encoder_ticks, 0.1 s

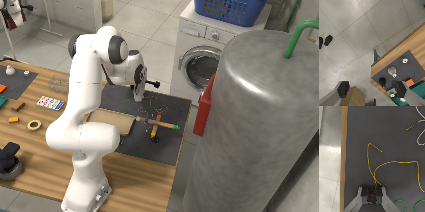R joints 17 40 -16 116 -4 24 -94, 656 -369 17, 4 -20 -98, -98 -21 0, 13. L joints -64 67 84 97 -68 79 -189, 722 419 227, 6 -2 -100, -62 -79 -2, 80. Camera -525 -775 1218, 68 17 -72, 32 -95 7
2244,2500,1865,3367,2005,2323,978,13,1315,2807,3006,3147,1276,2942,-98,80

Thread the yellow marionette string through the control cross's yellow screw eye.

2243,2496,1864,3369,2005,2324,977,13,1315,2807,3006,3146,1276,2942,-98,80
